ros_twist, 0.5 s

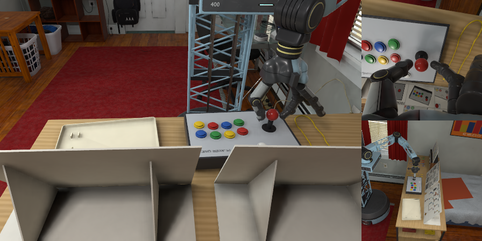R 682 90 105, 0 0 -100, -16 99 0, 43, tips 0 -34 175, 30 124 158, 0 32 178, -30 125 157. Camera 1319 -152 537, -81 -3 -59, -4 100 0

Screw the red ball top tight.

twist: {linear: {x: 0.001, y: -0.001, z: 0.002}, angular: {x: 0.00, y: 0.00, z: -0.15}}
gripper: {position: 0.014}
thumb: {thumb_x: 0.000, thumb_y: 0.031, thumb_z: 0.000}
index: {index_x: 0.000, index_y: 0.000, index_z: 0.000}
middle: {middle_x: 0.000, middle_y: -0.034, middle_z: 0.000}
ring: {ring_x: 0.000, ring_y: 0.000, ring_z: 0.000}
